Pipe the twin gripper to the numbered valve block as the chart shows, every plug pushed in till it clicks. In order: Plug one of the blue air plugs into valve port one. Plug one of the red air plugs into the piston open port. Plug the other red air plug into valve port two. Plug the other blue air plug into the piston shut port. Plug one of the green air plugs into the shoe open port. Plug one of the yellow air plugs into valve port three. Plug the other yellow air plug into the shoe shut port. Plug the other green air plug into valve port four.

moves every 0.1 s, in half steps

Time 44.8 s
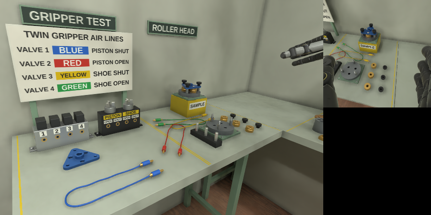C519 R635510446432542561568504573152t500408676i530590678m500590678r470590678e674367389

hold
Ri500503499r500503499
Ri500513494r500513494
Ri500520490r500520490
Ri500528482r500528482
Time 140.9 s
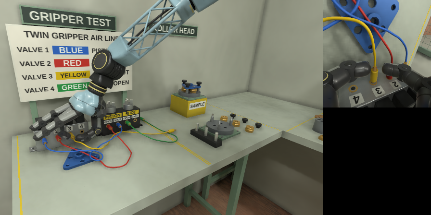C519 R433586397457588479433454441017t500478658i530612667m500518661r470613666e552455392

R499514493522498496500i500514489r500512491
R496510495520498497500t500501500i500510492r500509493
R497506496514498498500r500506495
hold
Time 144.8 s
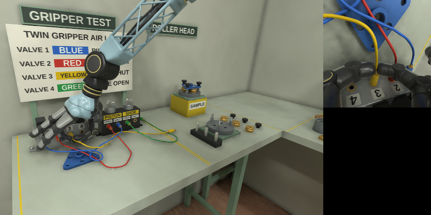C519 R432587398459591489433462436000t500485657i530595676m500509660r470605672e544449386

R492496511m500483490
R494496508
R498496504
R501496498
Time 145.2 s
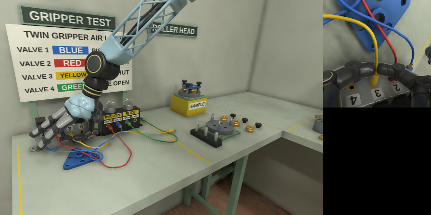C519 R432587398459591490433462437000t500485657i530595676m500509660r470605672e544449386

R505496494
hold
R505498496
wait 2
R501498498t500509495i500503499m500486491r500505497
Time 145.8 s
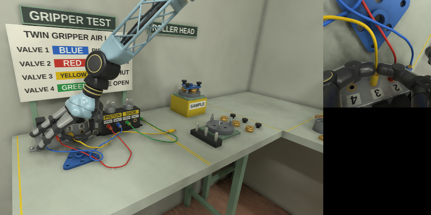C519 R432587398459591489433462436000t500485657i530595676m500508660r470605672e545448386

Rt500501498i500514493m500497496r500505496
R501498498t500493501i500521488m500509499r500512491
Rt500490502i500516490m500514500
R502500496t500490502i500516489m500515501r500512491
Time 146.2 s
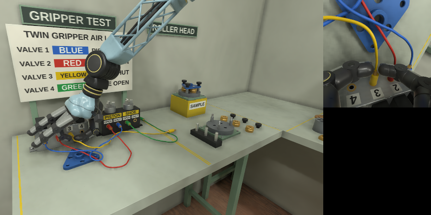C519 R432587398459591489433462436011t500481658i530612667m500515659r470615665e545448386

R505498496t500494500i500512490m500509501r500510492
R514488490m500503500
R526472484
R533450488501506498500i500503497m500499500
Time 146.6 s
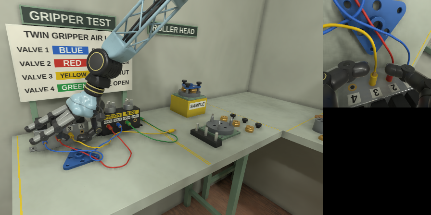C519 R435584396459591489433462436025t500475658i530620661m500523660r470624658e546443386

R535432498501516498500i500503497
R538424509500528496500i500503497
R549430519497540492500t500501500i500503497
R568448533497548489500i500503497
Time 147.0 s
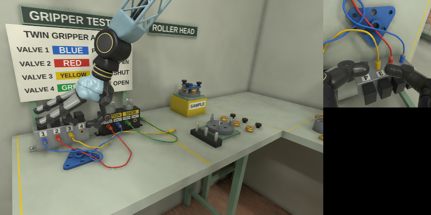C519 R443570397460592497421464450024t500475658i530618663m500523660r470624657e548423380

R585470544497552489500i500503497
R598488551497554489500
R598496551497554489500i500505496
R598500549497554489500
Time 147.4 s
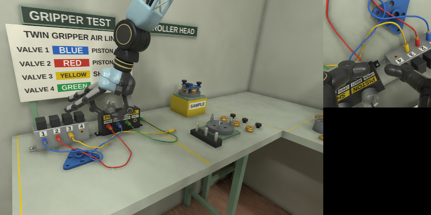C519 R462566407467594508406468485024t500475658i530616664m500523660r470624657e548409372

R599502549494552490500
R599500552493554492500i500505496
R599502552493554492500i500505496
R598500549492554489500
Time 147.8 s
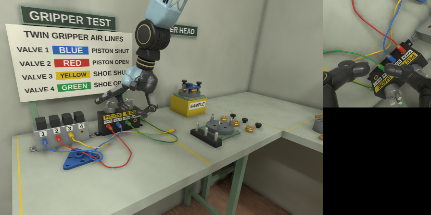C519 R483566418476596514407473524024t500475658i530623659m500523660r470624657e550403369

R597502548490554488500
R599502549492554494500
R598506549494554499500i500502498
R593518546494552499500
